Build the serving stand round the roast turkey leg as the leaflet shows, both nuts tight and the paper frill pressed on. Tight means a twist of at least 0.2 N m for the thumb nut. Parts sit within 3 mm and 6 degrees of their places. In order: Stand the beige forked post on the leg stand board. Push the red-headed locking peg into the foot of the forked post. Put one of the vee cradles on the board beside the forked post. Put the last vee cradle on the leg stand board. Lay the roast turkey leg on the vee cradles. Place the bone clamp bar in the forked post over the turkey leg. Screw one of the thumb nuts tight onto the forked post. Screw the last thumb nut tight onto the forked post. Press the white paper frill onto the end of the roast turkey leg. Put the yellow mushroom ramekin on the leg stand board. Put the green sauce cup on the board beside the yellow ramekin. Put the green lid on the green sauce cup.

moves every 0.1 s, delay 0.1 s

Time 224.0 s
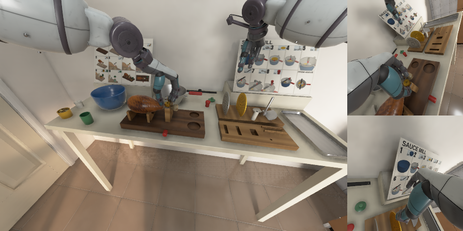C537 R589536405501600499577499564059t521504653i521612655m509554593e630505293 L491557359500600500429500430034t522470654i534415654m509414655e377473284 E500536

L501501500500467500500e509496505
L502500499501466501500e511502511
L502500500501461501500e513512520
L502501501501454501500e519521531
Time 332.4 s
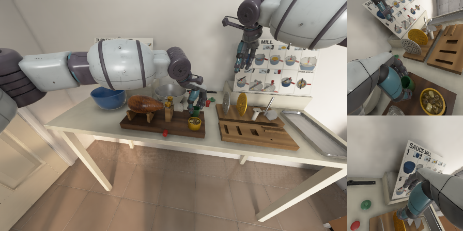C537 R584537408501600499572499569073t522512653i534604655m509608654e628506295 L527576372502600498430500429049t521478653i533409655m509408654e398520317 E500536

R465516517501487501500t500509500i500489500m500490500e487505513 L482447496500496500500t500502500e488473488
R466518517501487500500t500509500i500489500m500490500e487505512 L465452494500492501500
R469523516501489500500t500508500i500493500m500489500e488509512 L449460492500488501500
R473527516501490501500t500508500i500495500m500489500e490513511 L442469490500486500500
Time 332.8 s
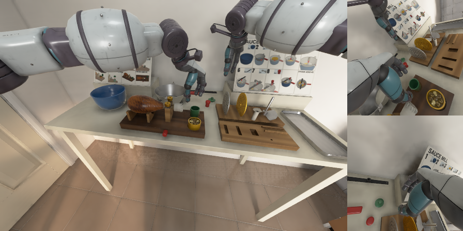C537 R571544414501600499560500580047t522524653i534590655m509594654e622509300 L520557371501600498434499425062t521484653i534401655m509400654e393510313 E500537

R481533516501493501500t500502500i500496500m500495500e493516509 L439475490500485500500
R488537515500495501500t500503500m500496500e494516508 L439476490500485501500
R495540513t500501500m500499500 L439475490500485501500
R500541511t500506499i500497499m500497499 L438475490499485501500
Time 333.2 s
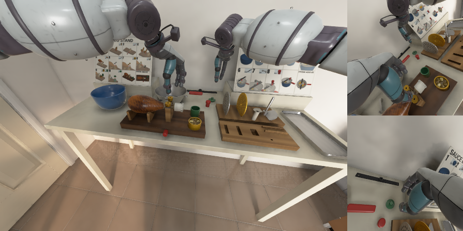C537 R562556421500600499550500586034t522530653i534584655m509585654e618514305 L496545367502600499450500413062t521483653i534401655m509400654e376504300 E500536

R502541509501500500500t500502500i500499500m500499500 L438475490499484501500e466494466
R502538508t500502500i500499500m500499500 L438475490499484501500e468492464
R501529505t500499500i500501500m500501500 L439475489500485502500e470500467
R500518502i500501500 L439476490500485502500e473509472
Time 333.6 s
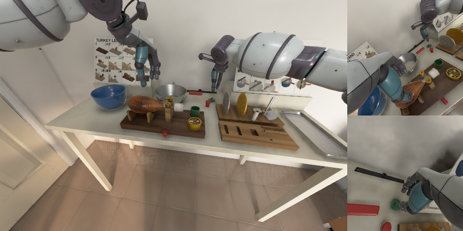C537 R562573425500600499550500587028t522534653i534582654m509583654e617522307 L471535364502600500470500405062t521483653i534401655m509400654e361502286 E500536

R499509501 L438475490500485501500
R500505500 L440476491499485501500e477511474
L448479492499487501500e483510480
L459484494499490502500e489508487
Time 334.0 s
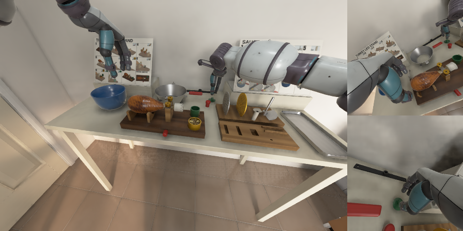C537 R562578425500600500550500587030t522533653i534583654m509584654e617524307 L447525360502600501490501400062t521483653i534401655m509400654e350506274 E500537

L477491497500494502500e493503491
L492497499
hold
L501500501
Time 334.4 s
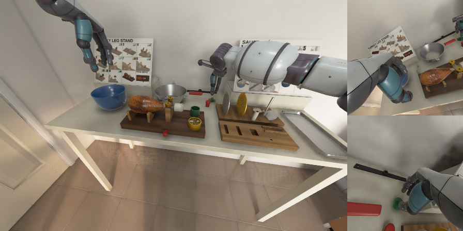C537 R562578425500600500550500587030t522533653i534583654m509584654e618525307 L436521358500600500500500400062t521483653i534401655m509400654e346508270 E500536

hold
hold
hold
R500508499
R501516498
